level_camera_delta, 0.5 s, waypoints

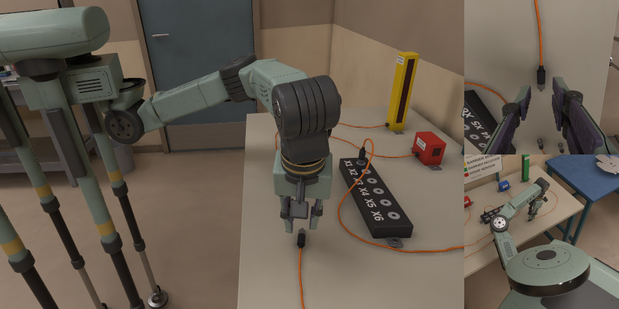R 95 369 413, 7 97 25, -97 0 26, 29. Base. Camera 437, -4 48 88, 100 9 0

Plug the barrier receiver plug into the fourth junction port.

R501545500500500500500
